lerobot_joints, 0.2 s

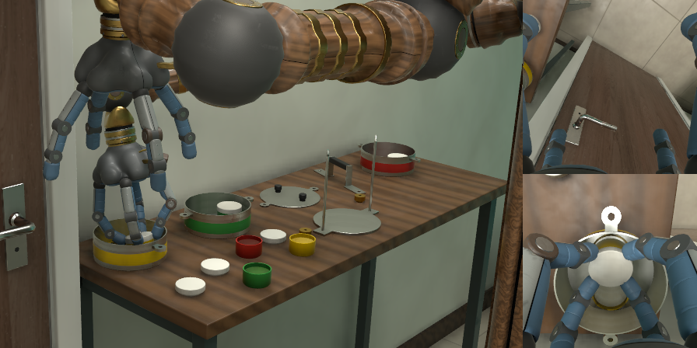R joints -15 75 -87 44 90 -88 15, 659 244 55, -26 1 -97, 71 68 -19, 46, tips 0 -32 178, 33 0 177, 0 34 178, -32 -1 177. L joints 100 94 -79 132 100 -96 16, 414 502 322, 0 0 -100, -96 29 0, 195, tips 0 110 179, 110 0 179, 0 -110 179, -110 0 179. Torso joints 406. Camera -506 1327 711, 59 -74 -32, -77 -63 4
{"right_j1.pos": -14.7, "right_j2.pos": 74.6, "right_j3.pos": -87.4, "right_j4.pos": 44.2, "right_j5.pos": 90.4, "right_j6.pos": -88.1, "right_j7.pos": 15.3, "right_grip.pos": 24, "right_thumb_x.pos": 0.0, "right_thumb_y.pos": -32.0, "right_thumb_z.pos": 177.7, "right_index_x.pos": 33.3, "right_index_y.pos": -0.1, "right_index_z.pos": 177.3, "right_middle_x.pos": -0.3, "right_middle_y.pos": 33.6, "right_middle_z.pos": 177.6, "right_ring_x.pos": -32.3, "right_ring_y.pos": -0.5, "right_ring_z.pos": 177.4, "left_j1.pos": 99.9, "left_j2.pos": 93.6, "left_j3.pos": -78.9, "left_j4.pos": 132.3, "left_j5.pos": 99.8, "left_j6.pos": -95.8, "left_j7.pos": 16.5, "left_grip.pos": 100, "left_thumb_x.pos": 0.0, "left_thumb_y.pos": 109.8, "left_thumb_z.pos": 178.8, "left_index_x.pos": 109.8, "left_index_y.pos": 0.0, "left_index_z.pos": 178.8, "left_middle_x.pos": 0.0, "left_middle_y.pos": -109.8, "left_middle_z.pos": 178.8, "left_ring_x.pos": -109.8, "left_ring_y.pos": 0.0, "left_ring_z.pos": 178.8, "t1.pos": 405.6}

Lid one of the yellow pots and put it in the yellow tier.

{"right_j1.pos": -15.0, "right_j2.pos": 74.4, "right_j3.pos": -87.3, "right_j4.pos": 43.4, "right_j5.pos": 90.1, "right_j6.pos": -87.7, "right_j7.pos": 14.9, "right_grip.pos": 16, "right_thumb_x.pos": 0.0, "right_thumb_y.pos": -18.0, "right_thumb_z.pos": 170.7, "right_index_x.pos": 12.8, "right_index_y.pos": -0.1, "right_index_z.pos": 167.3, "right_middle_x.pos": 0.2, "right_middle_y.pos": 12.6, "right_middle_z.pos": 167.6, "right_ring_x.pos": -12.3, "right_ring_y.pos": 0.0, "right_ring_z.pos": 167.4, "left_j1.pos": 99.9, "left_j2.pos": 93.6, "left_j3.pos": -78.9, "left_j4.pos": 132.3, "left_j5.pos": 99.8, "left_j6.pos": -95.8, "left_j7.pos": 16.5, "left_grip.pos": 100, "left_thumb_x.pos": 0.0, "left_thumb_y.pos": 109.8, "left_thumb_z.pos": 178.8, "left_index_x.pos": 109.9, "left_index_y.pos": 0.0, "left_index_z.pos": 178.8, "left_middle_x.pos": 0.0, "left_middle_y.pos": -109.9, "left_middle_z.pos": 178.8, "left_ring_x.pos": -109.9, "left_ring_y.pos": 0.0, "left_ring_z.pos": 178.8, "t1.pos": 405.7}
